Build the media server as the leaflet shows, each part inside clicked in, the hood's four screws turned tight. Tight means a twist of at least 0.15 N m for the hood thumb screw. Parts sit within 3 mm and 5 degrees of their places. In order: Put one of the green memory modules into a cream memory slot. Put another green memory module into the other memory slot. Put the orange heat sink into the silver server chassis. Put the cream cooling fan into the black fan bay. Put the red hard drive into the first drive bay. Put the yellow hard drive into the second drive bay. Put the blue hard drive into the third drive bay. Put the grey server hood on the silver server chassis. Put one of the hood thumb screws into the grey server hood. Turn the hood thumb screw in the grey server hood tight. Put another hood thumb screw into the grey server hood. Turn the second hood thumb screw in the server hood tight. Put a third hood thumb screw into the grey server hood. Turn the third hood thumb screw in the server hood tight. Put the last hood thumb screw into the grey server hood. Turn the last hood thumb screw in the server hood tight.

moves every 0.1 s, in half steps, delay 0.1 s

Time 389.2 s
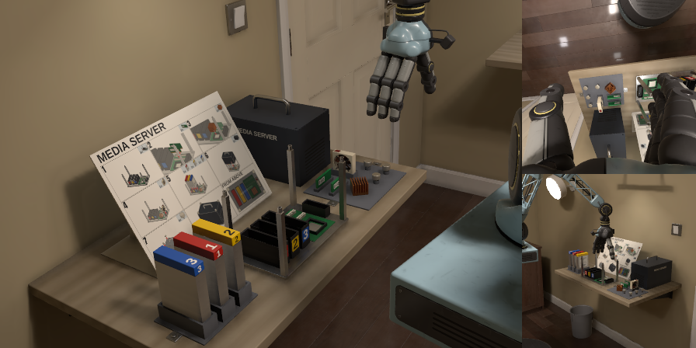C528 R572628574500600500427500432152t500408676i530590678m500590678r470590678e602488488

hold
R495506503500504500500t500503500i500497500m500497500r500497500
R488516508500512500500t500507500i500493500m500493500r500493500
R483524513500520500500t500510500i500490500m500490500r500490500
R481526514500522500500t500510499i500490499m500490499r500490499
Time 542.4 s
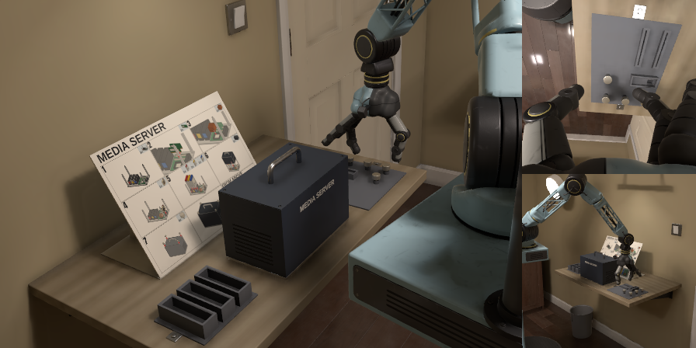C528 R560676605500600500417500556086t500443676i530625657m500553678r470623659e599521538

hold
Rr500503497
hold
hold
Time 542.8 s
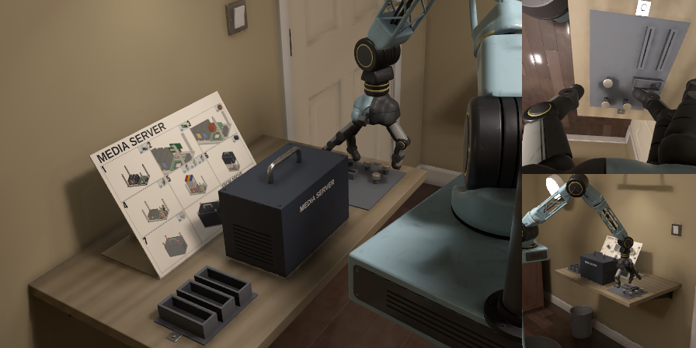C528 R561680605500600500417500556086t500443676i530625657m500553678r470622659e599523540

R500506500t500503500m500496500r500502498
R502510500t500506500m500493500
R502512500t500509500m500490500
R502510498t500511500m500489500
R502510498t500511500m500488500
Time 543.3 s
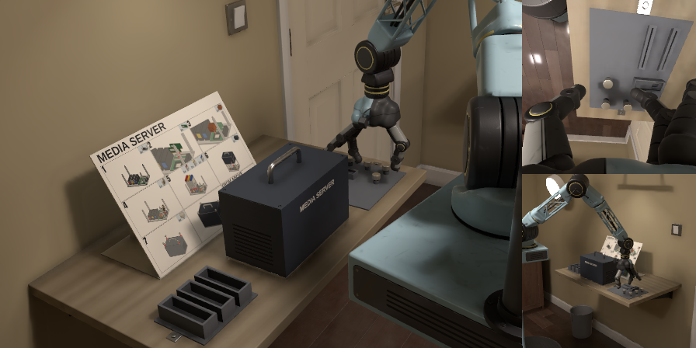C528 R561682605500600500417500556076t500448676i530625657m500547678r470622660e598525541

R502512498t500512500m500488500
R502524500t500512500m500488500
R500534500t500512500m500490500
R500532500t500507500m500495500
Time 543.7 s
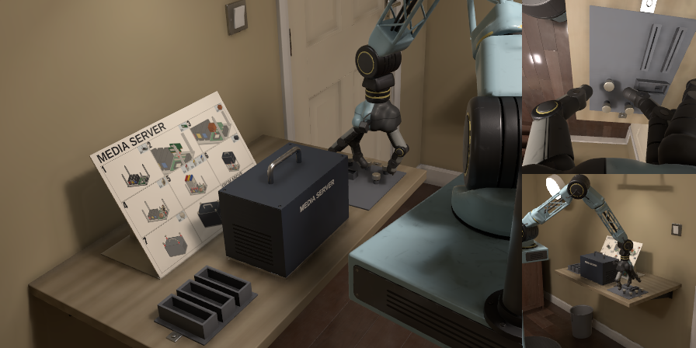C528 R561684605500600500417500556053t500459676i530625657m500535678r470621660e598527542

R500524498t500506499m500496500
R500512500t500504499i500499501m500496499
Rt500511497i500495504m500484495r500500499
Rt500503500i500499500m500499500r500503497
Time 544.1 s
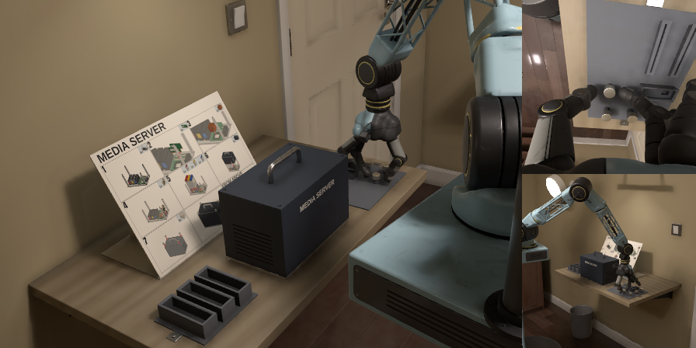C528 R561690605500600500417500556035t500469676i530625657m500527678r470621660e597530545

Rt500506499i500498502m500492498r500502498
Rt500498501i500503497m500508502r500505496
Rt500500501m500502502r500505495
Rt500502501m500499502
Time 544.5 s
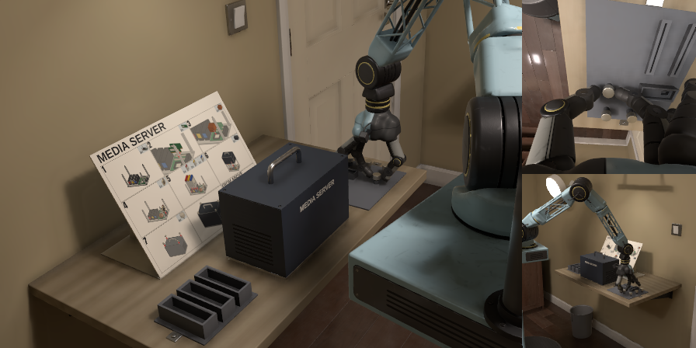C528 R561690605500600500417500556022t500474675i530623658m500520676r470619662e597530545

R500498498t500504501m500497501
Rt500505500i500501500m500495500
Rt500505500m500495500
Rt500505500m500495500
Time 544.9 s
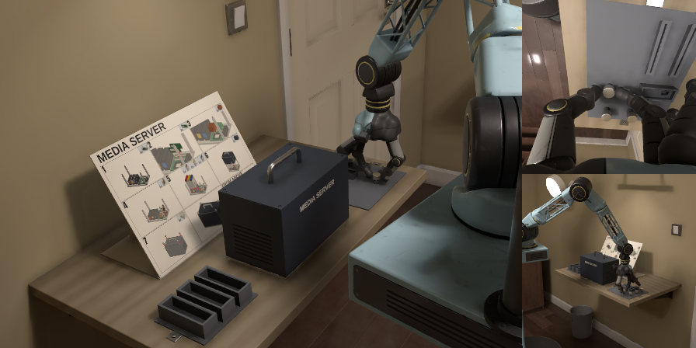C528 R561690605500600500417500556021t500476676i530625656m500520678r470619662e597530544

Rt500507497i500498502m500488495r500505496
Rt500522490i500496504m500466482r500502498
Rt500535481i500492506m500448465r500498502
Rt500538478i500491508m500445460r500493505
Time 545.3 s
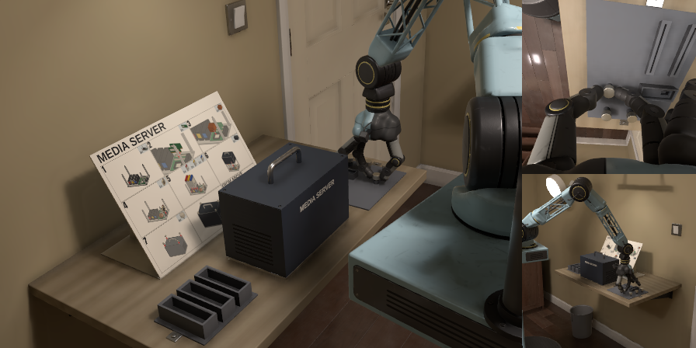C528 R561690605500600500417500556016t500479676i530625657m500519678r470620661e597530544

Rt500538478i500492506m500445460r500493505
Ri500492506r500493505
R500500500t500536479i500492505r500492505
Ri500492505r500492505
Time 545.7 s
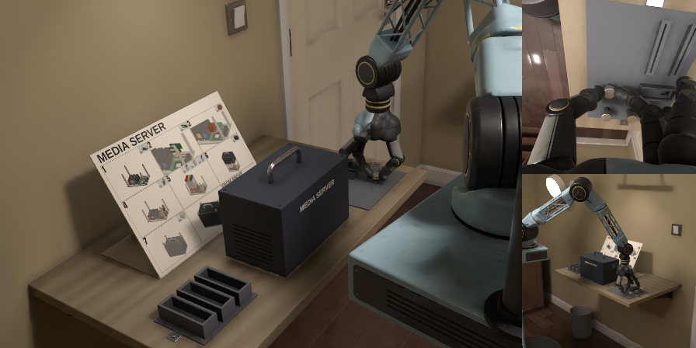C528 R561690605500600500417500556013t500481674i530614666m500518678r470612667e597530544

R500496500i500492505r500493504
R500478500i500492505r500493504
R500458500i500492504r500494503
R498432500
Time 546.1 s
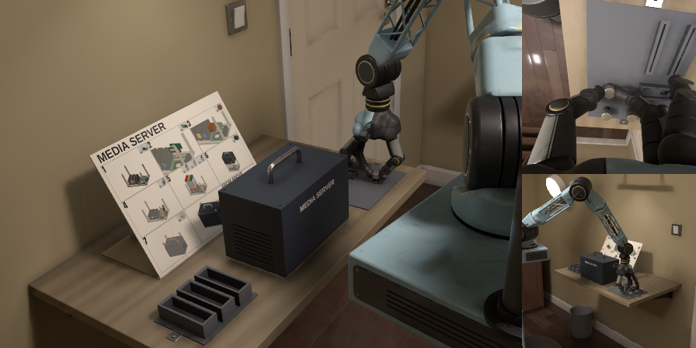C528 R561689605500600500417500556013t500481674i530604672m500518678r470603672e597529544

R497414497i500496502m500444459r500496502e514450462
R495402495i500495502r500496502e516446454
R496400491
R491400484498498500500
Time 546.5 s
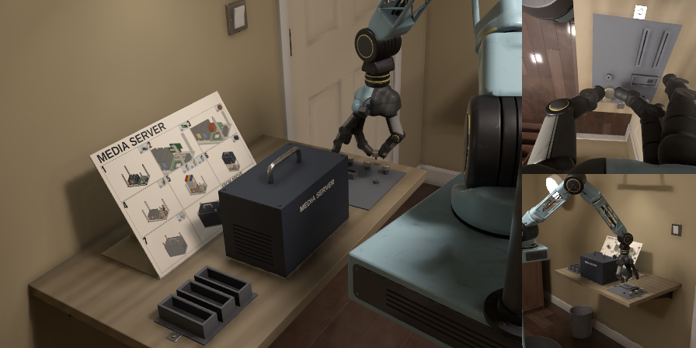C528 R561671605500600501417499556013t500481674i530598675m500518678r470598675e600518535

R486400479
R480406471498498500500
R474412461498496500500
R464426447498494500500e492450443
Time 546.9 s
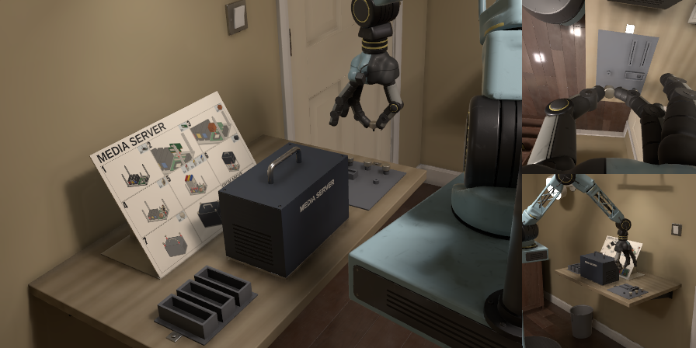C528 R558650600500600500416500555013t500481674i530594676m500518678r470596676e599505523

R457442433500494500500e488454444
R451466424500492500500
R446484419498492500500
R445494416498492500500
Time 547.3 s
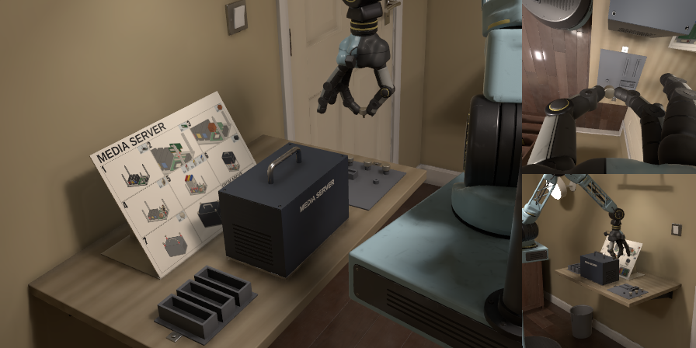C528 R549637586500600501414500550013t500481674i530594676m500518678r470596676e595494510

R447500417498492502500
R448508419498492502500
R454518429498492500500
R471530457e489504506
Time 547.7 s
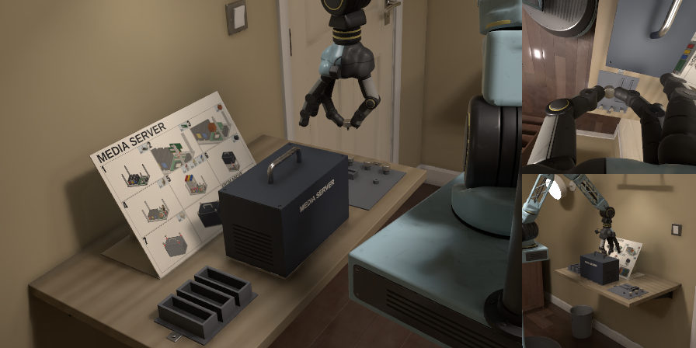C528 R537637568500600500411500545013t500481674i530594676m500518678r470596676e589489502

R489536485
R502532500
R502522500500500502500
hold
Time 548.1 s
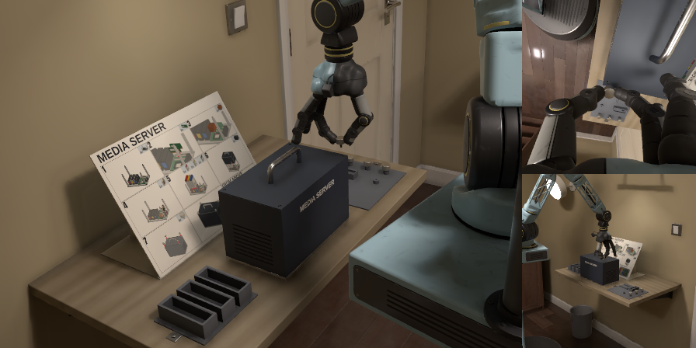C528 R533643563501600500410501543013t500481674i530594676m500518678r470596676e586490505

R500502500
hold
hold
R503506497
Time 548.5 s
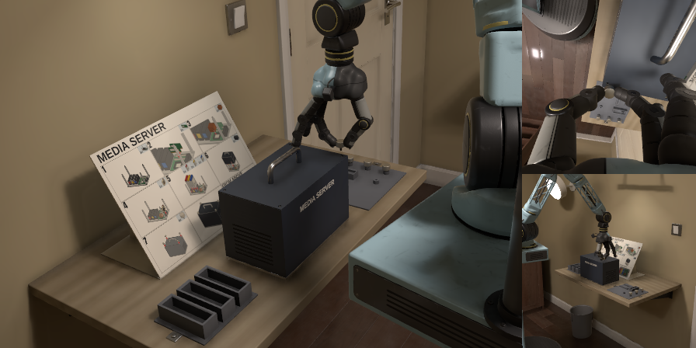C528 R533645563500600500410500543013t500481674i530594676m500518678r470596676e586491506

R505514495
R503516497
R500514500
R500512500
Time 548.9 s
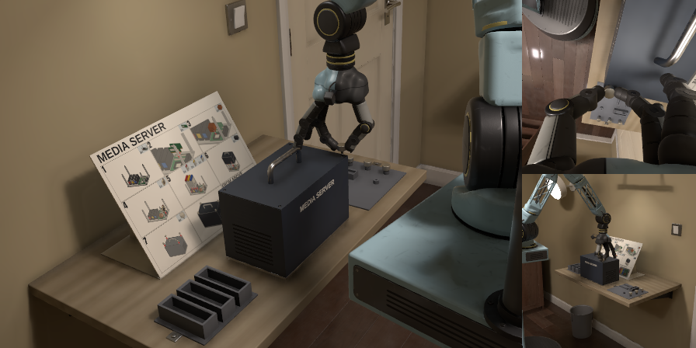C528 R534647562500600500410500543013t500481674i530594676m500518678r470596676e586492507

R500510500
hold
hold
R500502502
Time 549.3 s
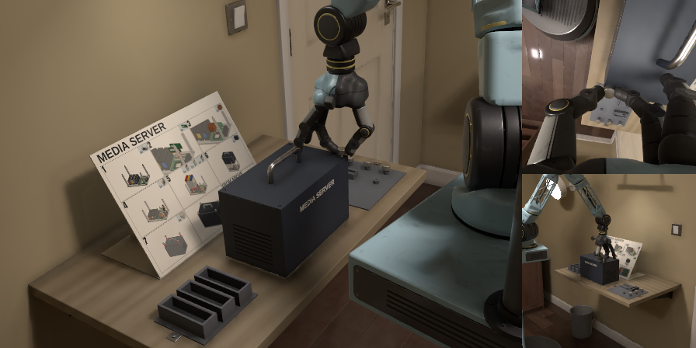C528 R534650562500600500410500543013t500481674i530594676m500518677r470596676e586492508

hold
R500502502500506498500
R500502500498542498500
R500502500498580500500
R500502500500598500500
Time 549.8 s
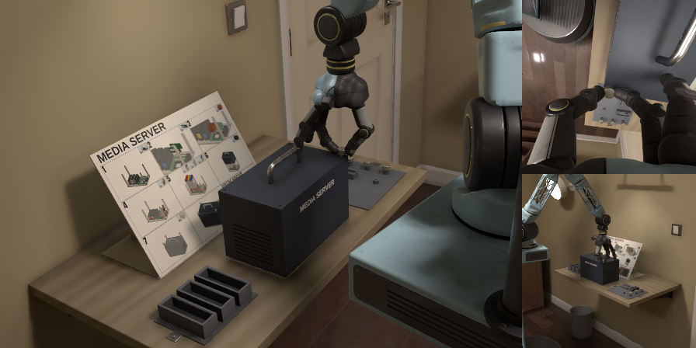C528 R534650562500600500416500554013t500481674i530594676m500518677r470596676e584492508

R502502500500602498500e462492488
R502502500498602498500
R502502500498600500500
R502502500498600500500
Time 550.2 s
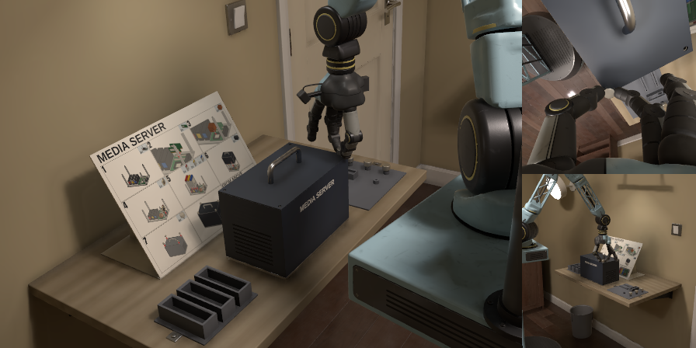C528 R534650562500600500476499597013t500481674i530594676m500518677r470596676e576490504

R502502500498602498500
R502504500498602498500
R504504501498600500500
R504504499500600500500e471500492
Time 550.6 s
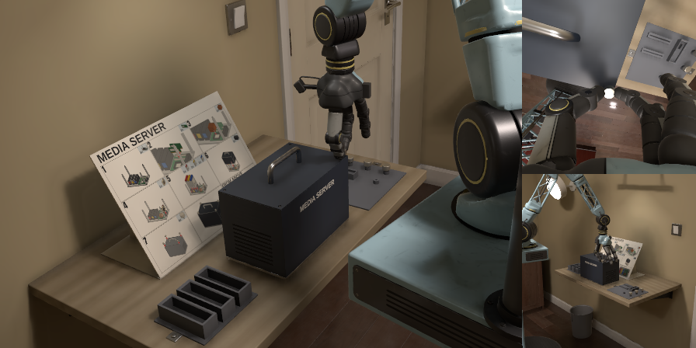C528 R533650562500600500550500587013t500481674i530594676m500518677r470596676e567488501

R504504499500600500500
R504504499498602500500
R504504499498602500500
R504504499498600500500
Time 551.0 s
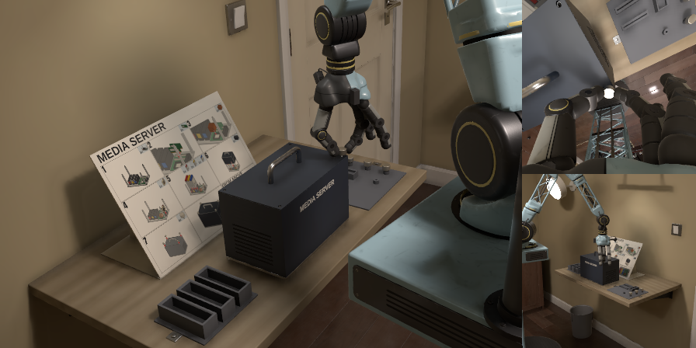C528 R534650562500600501592500538013t500480674i530594676m500517677r470596676e560488498

R504504499500600500500e469502491
R504504499500602498500
R502504498500602498500
R502504498500600500500
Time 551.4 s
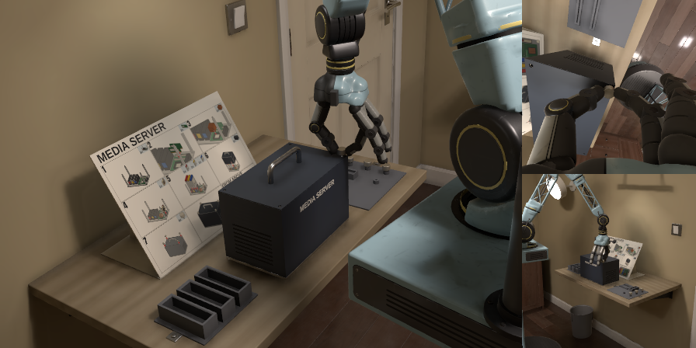C528 R533650562500600500589500455013t500480675i530594676m500517677r470596676e552488495

R504502499500588500500e475504493
R502500498500550500500
R502500498500516500500
R504498499
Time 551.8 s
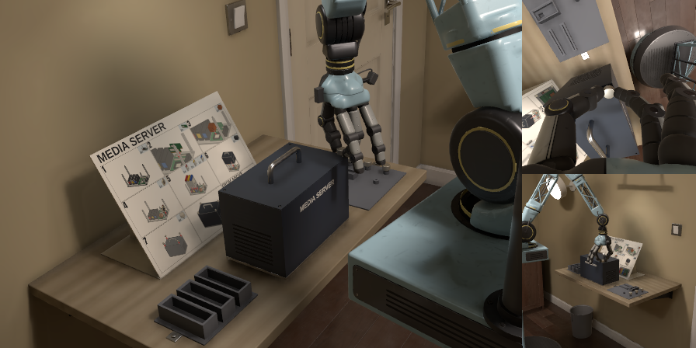C528 R533650562500600500548500413013t500480674i530594676m500517677r470596676e547489493

R502496498
hold
hold
R500494498500498500500t500525488m500460477r500499500
R500492500500496500500t500506498m500489496r500499500
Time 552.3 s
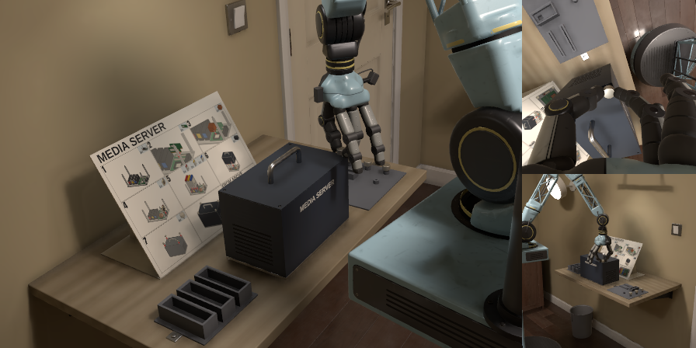C528 R533649562500600500547500412014t500480675i530594676m500517677r470596676e547489493

R500490500500492500500t500499500m500500501r500501500
R500490500500482500500m500501500r500501500
R500494500500452500500t500500499
R498498500500418500500t500500499m500500499
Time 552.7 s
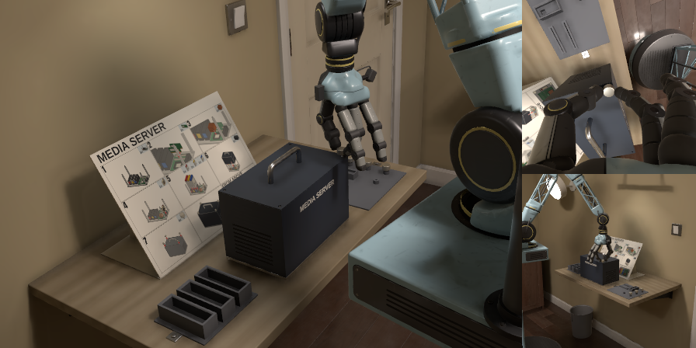C528 R533648562500600500558499418018t500478675i530594676m500520678r470596676e547488493

R500500500500404502500t500497500m500502499
R500500498500402502500t500493500i500513494m500506499r500512494
R500500498500402502500t500493501i500520489m500507500r500520488
R500500500500402502500t500496501i500523486m500505501r500519487e538500514
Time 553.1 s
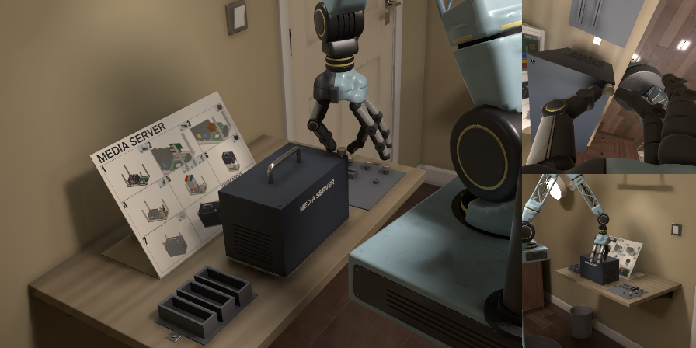C528 R533648562500600500597500477025t500474675i530601674m500523677r470603673e553487495

R500500500500402500500r500511492
R502500500500402500500i500511491r500510492
R498500498500402502500i500507494r500508493
R500500500500402502500r500506495e540502515
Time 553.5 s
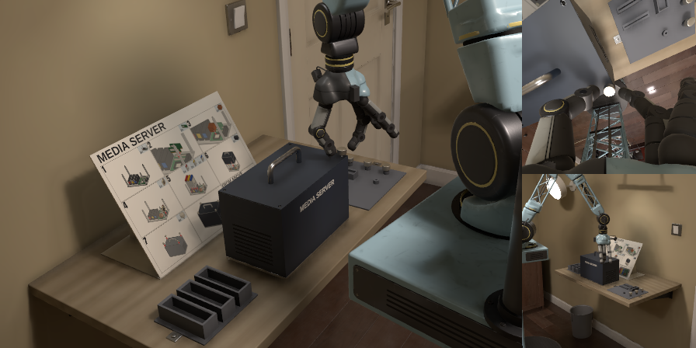C528 R533648562501600500587499549032t500472676i530620661m500527678r470620661e560487497

R502500500500402502500
R502500500500402502500
R500500500500404500500i500501499
R500500500500404500500
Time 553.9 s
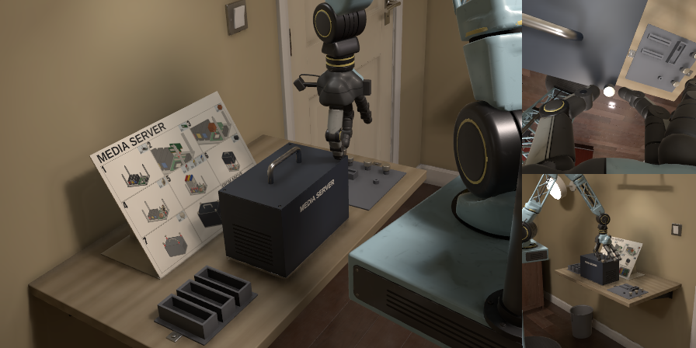C528 R534648562500600500538500592032t500472676i530624658m500527678r470625657e568488500

R500500500500402502500e539506517
R500500500500402502500
R500500500500402500500
R500500500500402500500
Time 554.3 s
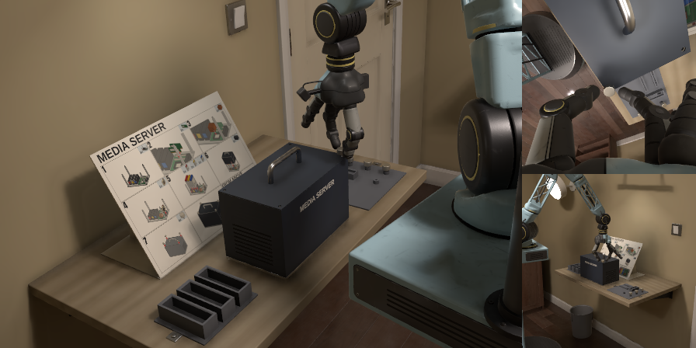C528 R534648562500600500457500590032t500472676i530625657m500527678r470625657e576489503

R500500500500404502500e545512518
R502500502500416502500
R502500502500452500500
R498504500
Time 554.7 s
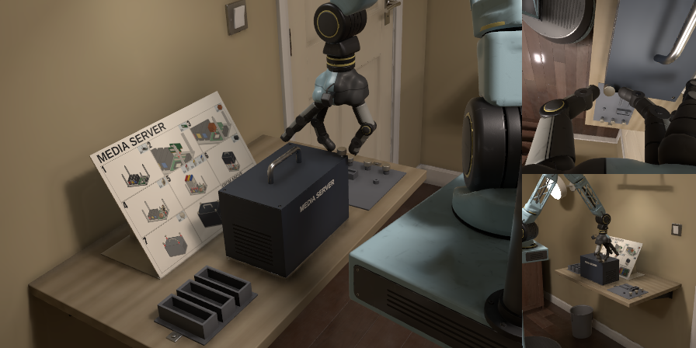C528 R534648562500600500411500545032t500472676i530625657m500527678r470625657e584491506

R498510498
R500514498
R500510500500500500500
hold
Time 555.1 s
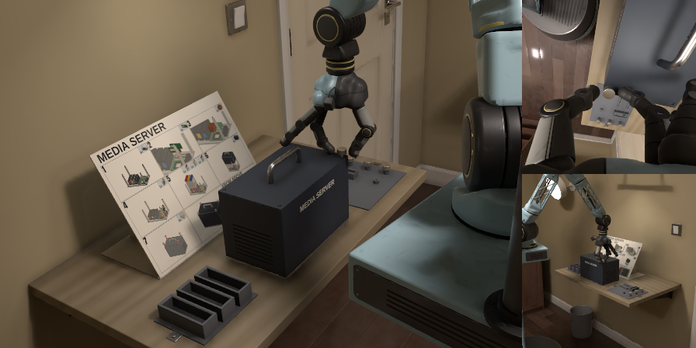C528 R533650562500600500410500543031t500472676i530625657m500526678r470625657e584492508

hold
R500496500t500502500m500498500
R500490498500498500500t500504500m500496500
R500492500500500500500t500504500m500495500
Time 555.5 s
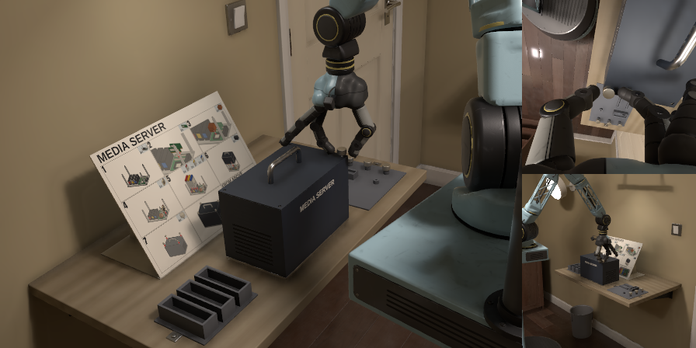C528 R533650562500600500410500543029t500472676i530625657m500525678r470625657e584492508

Rt500504500m500496500
Rt500504500m500496500
Rt500504500m500496500
Rt500504500m500496500
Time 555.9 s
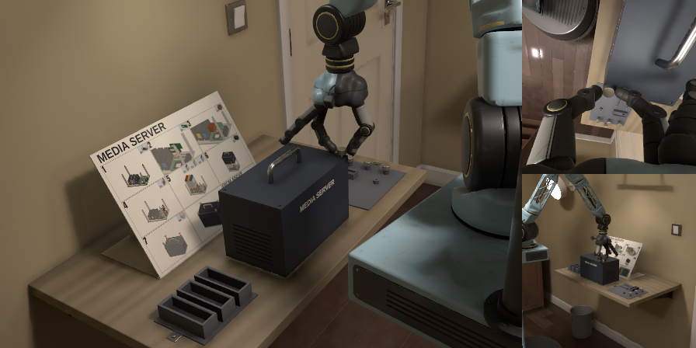C528 R533649562500600500410500543020t500477676i530625657m500520678r470625657e584492507

R500500500500508500500t500501500m500499500
R500500500500524500500t500505498i500497502m500491497r500498501
R500502498500544500500t500511496i500493506m500483493r500495504
R500502498500568500500t500515494i500493506m500477490r500492506e477494493
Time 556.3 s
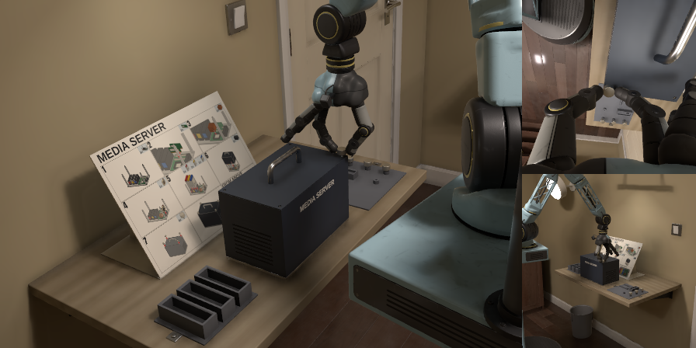C528 R534649562500600500416500554017t500478676i530623658m500519678r470623659e583491507

R500500498500588500500i500492506r500492506
R500500498500598500500i500492506m500477491r500492506
R500500498498600498500i500492506r500492505
R500500498498600498500i500492505m500477490r500492505
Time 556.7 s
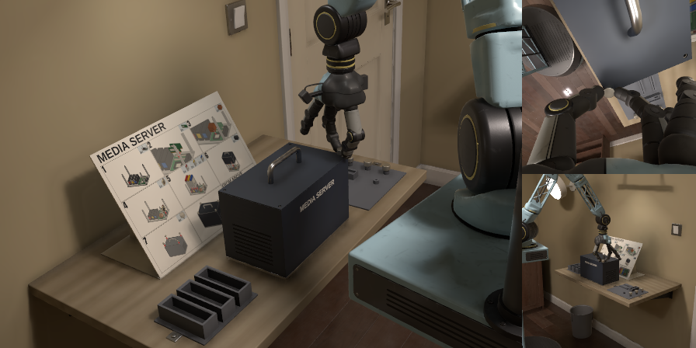C528 R534649562500600500459500591015t500479675i530615665m500519677r470615665e576489504

R500500498500600500500i500492505r500492505e467496485
R500500498500598500500i500492505r500492505
R500502498500598500500i500492505r500492505
R500502498500598498500i500492504r500492504
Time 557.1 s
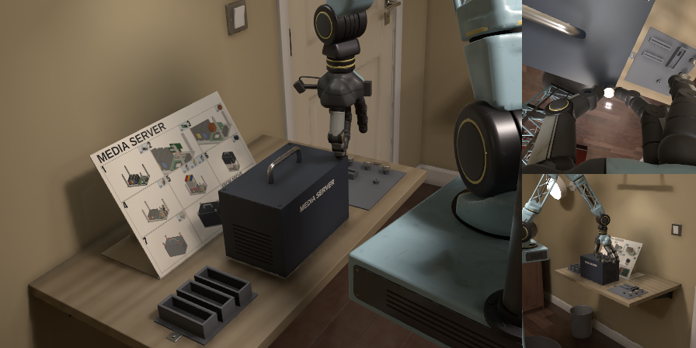C528 R534649562499600500541500591015t500479675i530604672m500518677r470604671e569488501

R498504498500598498500r500492504e467500491
R498504498498600500500
R500504498498600500500i500496501r500496502
R500504498500598498500
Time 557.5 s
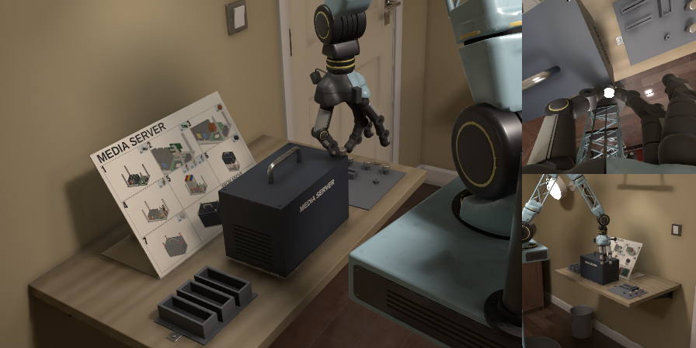C528 R533649562500600500593501538015t500480675i530597675m500518677r470596675e561488498

R500504498500598498500
R500504500500598500500
R500504500500598500500
R500504500500600498500e467504491
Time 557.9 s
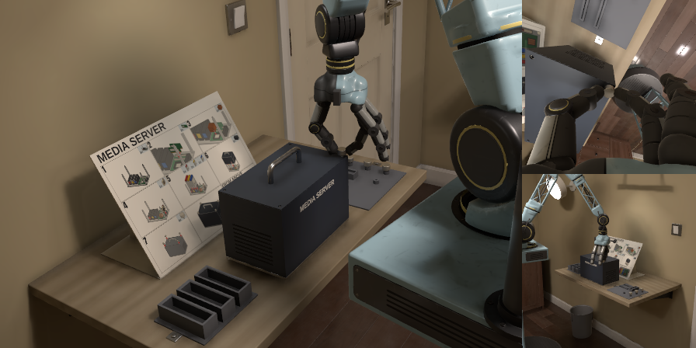C528 R533649562499600500593500464015t500479675i530594676m500518677r470595676e553488495

R500504500500600498500
R500504500500590500500
R500504500500552500500
hold
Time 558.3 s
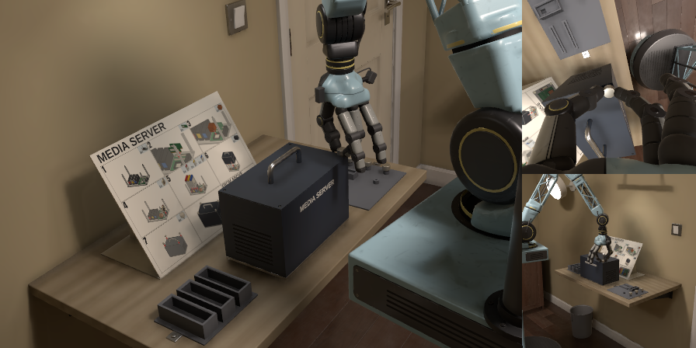C528 R533649562500600500550500413015t500479675i530594676m500518677r470595676e546489493

hold
R500502500m500479491
R500498500t500506498m500489497
R500496500500496500500t500499500m500499500
R500494500500492500500m500501500
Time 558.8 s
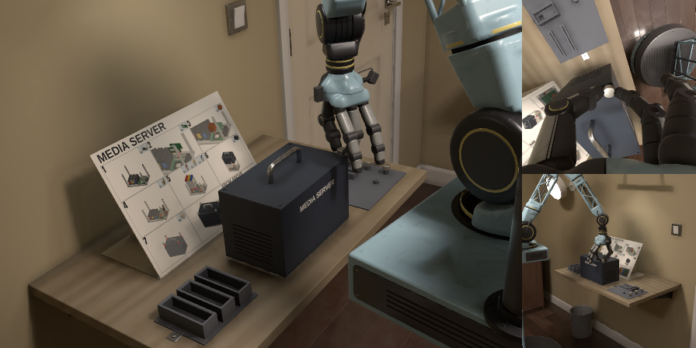C528 R533649562500600500548500412016t500479675i530594676m500519678r470595676e546489492

R500496500500482500500
R500498500500450500500t500500499m500500499
R500500500500420500500t500498500i500504498m500501500r500504498
R500500500500406500500t500494500i500507497m500505500r500507497
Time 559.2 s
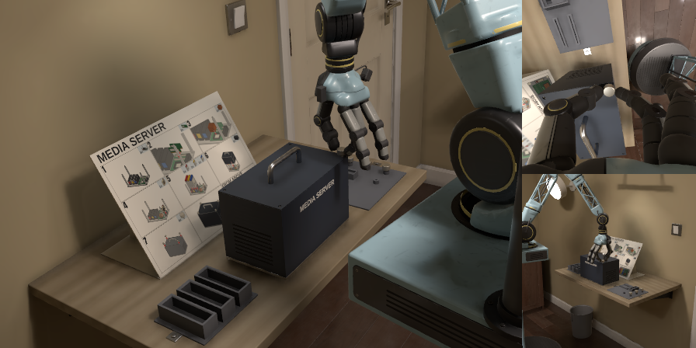C528 R533648562500600500570500428019t500478675i530594676m500521678r470595676e547488492

R500500500500402500500t500493501i500515492m500507500r500518490
R500500500500402500500t500495500i500521488m500505500r500519488e539498517
R500498498498402502500t500498500r500518488
R500498498498402502500t500499500i500512492r500513491
